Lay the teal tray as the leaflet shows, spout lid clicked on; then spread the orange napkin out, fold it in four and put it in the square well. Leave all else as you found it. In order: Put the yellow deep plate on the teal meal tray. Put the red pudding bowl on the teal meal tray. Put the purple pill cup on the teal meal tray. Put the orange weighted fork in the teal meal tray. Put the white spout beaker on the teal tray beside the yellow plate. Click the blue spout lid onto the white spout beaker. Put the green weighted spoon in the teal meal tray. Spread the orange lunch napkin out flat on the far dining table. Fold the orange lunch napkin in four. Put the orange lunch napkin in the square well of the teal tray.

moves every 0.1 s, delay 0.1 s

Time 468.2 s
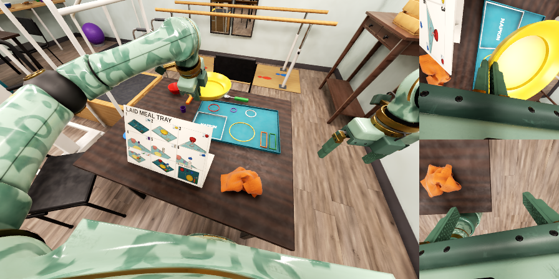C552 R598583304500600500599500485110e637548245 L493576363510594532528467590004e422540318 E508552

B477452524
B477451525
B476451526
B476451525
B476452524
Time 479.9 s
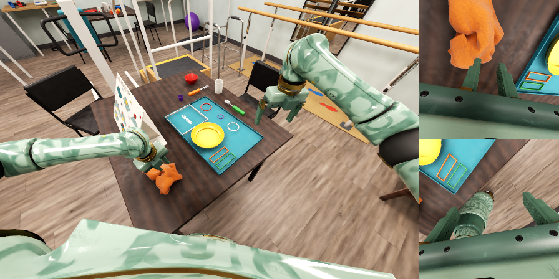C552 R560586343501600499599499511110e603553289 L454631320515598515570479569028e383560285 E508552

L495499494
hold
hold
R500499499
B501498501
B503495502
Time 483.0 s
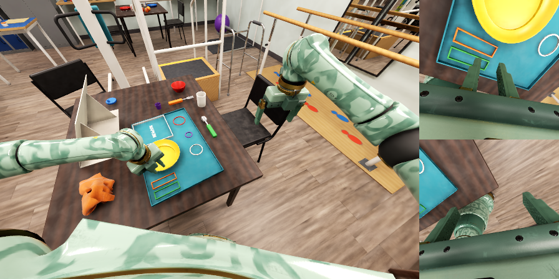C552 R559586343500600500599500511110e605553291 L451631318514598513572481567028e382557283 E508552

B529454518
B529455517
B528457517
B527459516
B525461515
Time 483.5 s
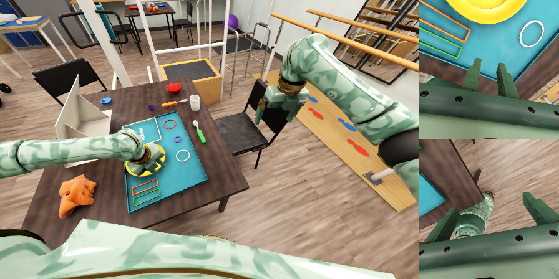C552 R559586343500600500599500511110e604553290 L451631317514598513572481567028e381557283 E508552

B524463514
B522465514
B520468512
B518471511
B517474510
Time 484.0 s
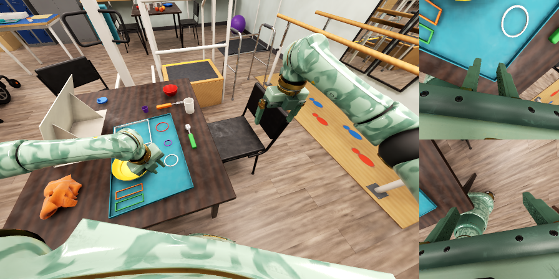C552 R559586343500600500599500511110e604553290 L451631317514598513572481567028e380557282 E508552

B515477509
B512481508
B510484506
B509486505
B506490504
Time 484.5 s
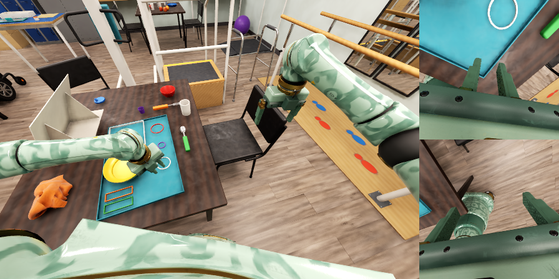C552 R560586343500600500599500511110e603553290 L451631318514598513572481567028e380557283 E508552

B504494503
hold
hold
hold
hold
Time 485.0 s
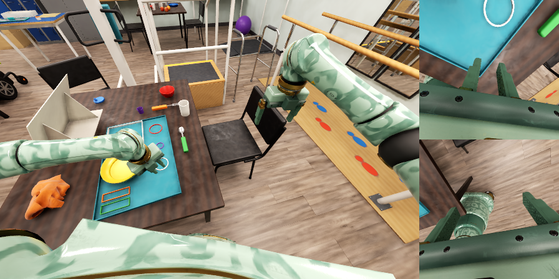C552 R560586343500600500599500511110e603553289 L451631317514598513572481567028e380557282 E508552

hold
B500499500
B502497502
B504492504
B506487506
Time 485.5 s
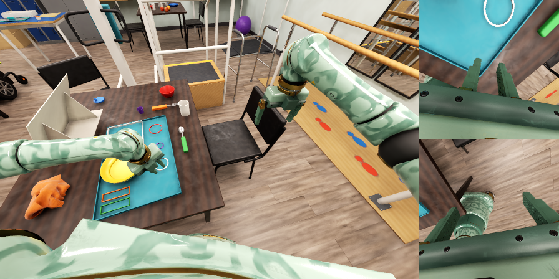C552 R560586343500600500599500511110e604553290 L451631318514598513572481567028e380557283 E508552

B507483508
B510479511
B512475513
B514470515
B516466517
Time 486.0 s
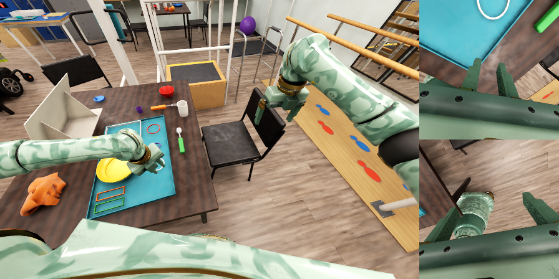C552 R560586343500600500599499511110e603553289 L451631318514598513572481567028e380557283 E508552

B518462519
B519459521
B521456523
B523452525
B525448526
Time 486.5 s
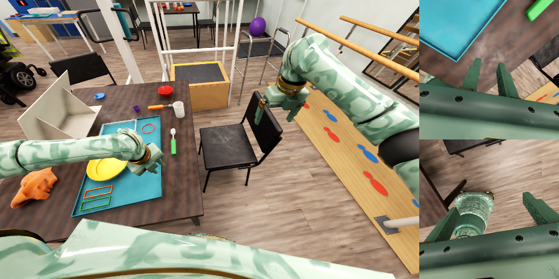C552 R560585343501600500599499511110e605553291 L451631318514598513572481567028e382557282 E508552

B526446527
B528443529
B529440531
B529439531
B530437532
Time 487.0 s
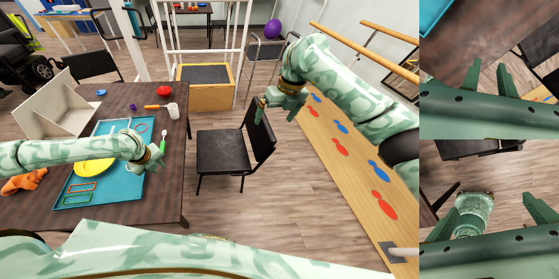C552 R560586343500600500599500511110e606553291 L451631317514598513572481567028e383557282 E508552

B531436532
B533434533
B533432535
B533431535
B533432535
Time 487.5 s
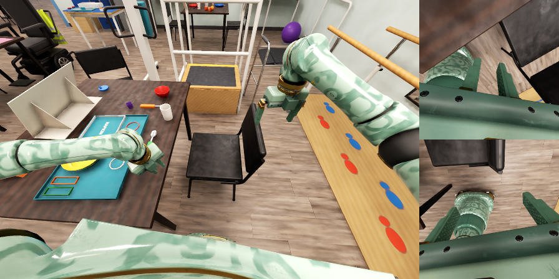C552 R560586343500600500599500511110e603553289 L451631317514598513572481567028e380557282 E508552

B534432535
B533433534
B533432534
B533432534
B533433534
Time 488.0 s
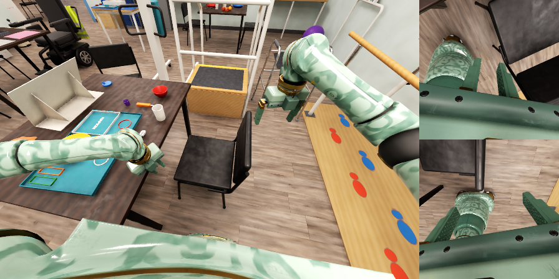C552 R560586343500600500599500511110e606553292 L451631318514598513572481567028e383557282 E508552

B532435533
B531437532
B530439532
B529440531
B527442529
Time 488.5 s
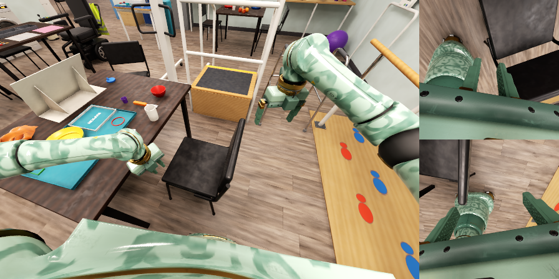C552 R560586343500600500599500511110e605553291 L451631318514598513572481567028e382557282 E508552

B526446527
B525449526
B523452524
B521455523
B520458521
